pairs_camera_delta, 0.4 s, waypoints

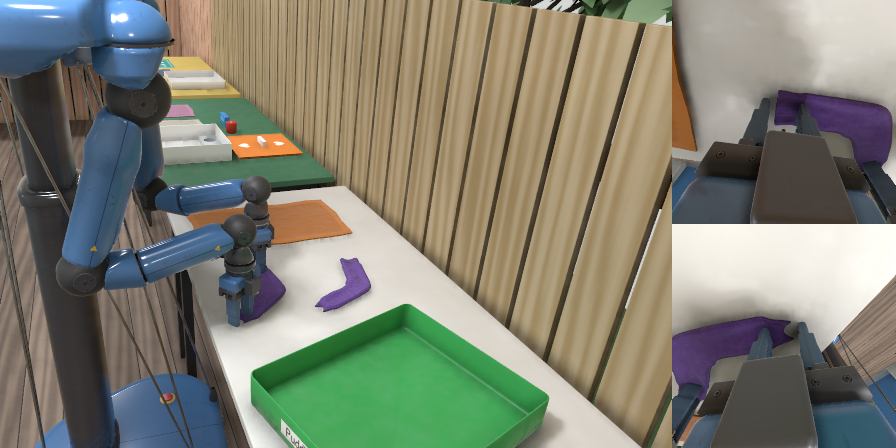R -226 216 1289, -7 90 43, -48 35 -81, 39. L -220 113 1506, -6 90 43, 46 40 -79, 40. Base. Camera 1557, 7 -90 -43

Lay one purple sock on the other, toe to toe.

R: position x=-1 y=+4 z=+2 rotation rx=-0.5 ry=-0.2 rz=+0.4 grip=-39 | L: position x=+0 y=+4 z=+2 rotation rx=+0.5 ry=-0.2 rz=+0.5 grip=-40 | base forward=+0 left=+0 turn_left=+0.0
